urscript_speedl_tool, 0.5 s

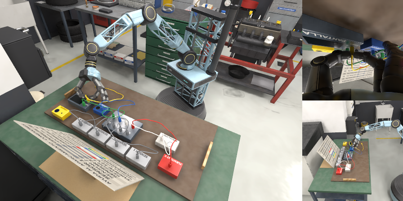R -320 637 678, 0 68 -74, 100 -4 -3, 4, tips 0 -16 158, 30 95 176, 0 11 160, -30 95 176. Base. Camera 704, 3 68 73, 100 -5 0

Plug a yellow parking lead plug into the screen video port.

speedl(in_tool([-0.001, 0.000, 0.001, 0.00, 0.00, 0.00]), a=5)
rq_move(255)
set_thumb([0.000, -0.005, 0.004])
set_index([0.000, 0.000, 0.000])
set_middle([0.000, 0.005, 0.006])
set_ring([0.000, 0.000, 0.000])
set_base([0.000, 0.000, 0.000])
